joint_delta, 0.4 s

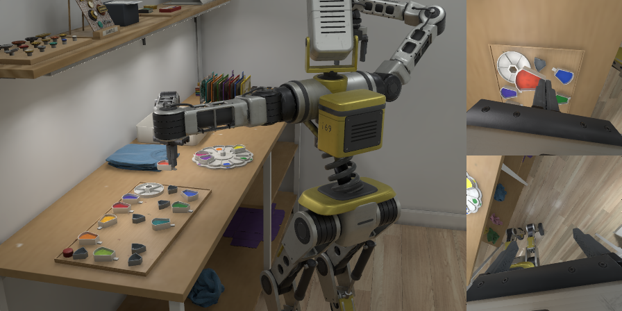R joints -7 127 31 106 -48 97 -149, 341 -317 1154, 0 0 -100, 0 -100 0, 110. L joints 84 94 -87 119 88 -87 -29, 317 418 903, 0 1 -100, -81 -59 0, 0. Torso joints 374. Base. Camera -1305 1032 1588, 83 -43 -36, -47 -88 -2

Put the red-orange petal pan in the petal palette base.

L495283521416492478567500 B500500500
